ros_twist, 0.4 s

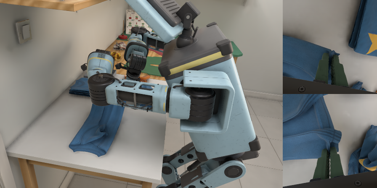R 377 -138 119, 26 -20 -94, -1 -98 20, 4. L 528 -135 115, 17 -19 -97, 0 -98 20, 7. Base. Camera 186 875 691, 9 -87 -49, -98 -15 9

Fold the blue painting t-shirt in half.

right_twist: {linear: {x: -0.001, y: -0.017, z: 0.124}, angular: {x: -0.21, y: 0.00, z: 0.00}}
right_gripper: {position: 0.000}
left_twist: {linear: {x: 0.001, y: -0.017, z: 0.125}, angular: {x: -0.21, y: -0.01, z: 0.00}}
left_gripper: {position: 0.007}
cmd_vel: {linear: {x: 0.000, y: 0.000}, angular: {z: 0.000}}
